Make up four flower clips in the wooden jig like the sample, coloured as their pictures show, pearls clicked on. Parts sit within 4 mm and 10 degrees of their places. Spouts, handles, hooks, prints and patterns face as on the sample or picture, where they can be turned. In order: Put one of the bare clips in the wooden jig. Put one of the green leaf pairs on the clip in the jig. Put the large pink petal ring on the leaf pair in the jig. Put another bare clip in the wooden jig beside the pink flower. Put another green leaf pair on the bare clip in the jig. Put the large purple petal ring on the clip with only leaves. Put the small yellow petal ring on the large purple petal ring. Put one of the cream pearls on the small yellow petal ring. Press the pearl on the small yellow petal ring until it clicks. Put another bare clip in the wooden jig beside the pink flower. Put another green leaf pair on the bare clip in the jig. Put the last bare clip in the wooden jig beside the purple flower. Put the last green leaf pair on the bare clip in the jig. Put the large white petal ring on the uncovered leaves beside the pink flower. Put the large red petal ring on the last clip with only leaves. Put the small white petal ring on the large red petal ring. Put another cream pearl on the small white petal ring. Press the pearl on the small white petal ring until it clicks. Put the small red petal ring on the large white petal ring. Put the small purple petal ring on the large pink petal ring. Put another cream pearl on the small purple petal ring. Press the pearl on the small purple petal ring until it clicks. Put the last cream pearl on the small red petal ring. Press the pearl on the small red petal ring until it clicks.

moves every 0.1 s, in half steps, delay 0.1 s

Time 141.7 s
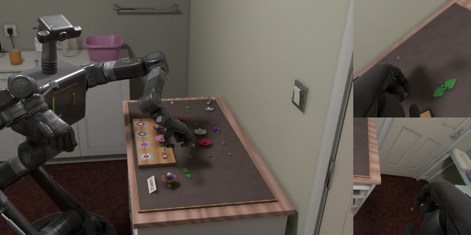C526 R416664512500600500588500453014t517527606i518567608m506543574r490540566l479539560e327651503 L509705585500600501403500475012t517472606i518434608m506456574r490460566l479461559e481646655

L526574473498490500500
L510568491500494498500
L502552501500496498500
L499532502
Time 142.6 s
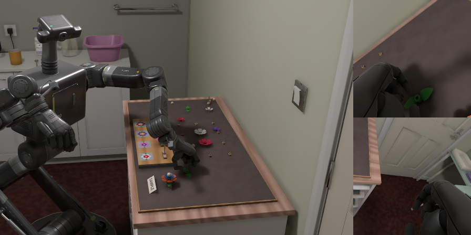C526 R416664513500600500588500453014t517527606i518567608m506543574r490540566l479539560e327651503 L514722579500600500405500469012t517472606i518434608m506456574r490460566l479461559e480655649

L509516502
L509522502
L506518501
L502514501
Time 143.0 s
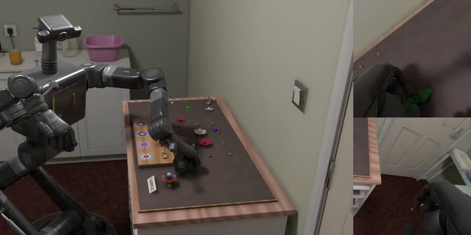C526 R416664512500600500588500453014t517527606i518567608m506543574r490540566l479539560e327651503 L515726579500600500405500469012t517472606i518434608m506456574r490460566l479461559e480658648

L500508502498500499500
L500504502
hold
hold
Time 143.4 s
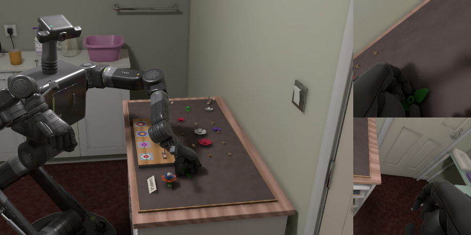C526 R416664513500600500588500453014t517527606i518567608m506543574r490540566l479539560e327651503 L516728579500600499405500469012t517472606i518434608m506456574r490460566l479461559e480658648

L499498502
hold
Lt500495500i500505500
hold
Li501505500
Li501505500
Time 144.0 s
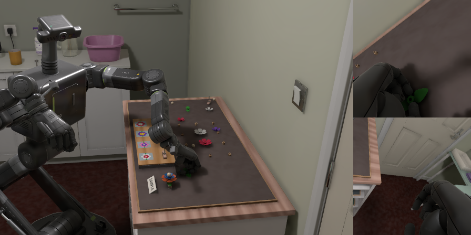C526 R416664513500600500588500453014t517527606i518567608m506543574r490540566l479539560e327651503 L516728579500600499405500469005t517467606i518439608m506456574r490460566l479461559e480658648

Lt500499500i501505500
Li500503500
Lt500500499i500501499r500500499
Lt500498498i500502498m500500497r500500497l500500497
